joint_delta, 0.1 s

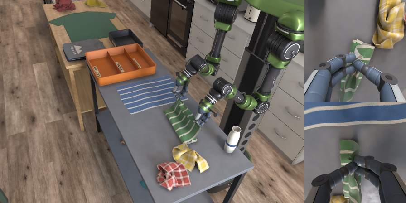R joints -32 1 127 -23 -85 -155, 467 -39 131, 14 0 -99, -99 -1 -14, 0, tips 0 -5 141, 12 7 145, -12 6 144. L joints -6 -6 135 -10 -81 -168, 471 203 130, 14 0 -99, 98 15 14, 0, tips 0 5 142, 12 -7 145, -12 -6 145. Torso joints 633. Base. Camera 1150 924 1083, -35 -67 -65, -90 42 5

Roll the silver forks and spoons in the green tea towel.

R500499498500502501500t500517490i500482491m500485492 L501499499501502500500t500480487i500519490m500516492 T525 B500500500
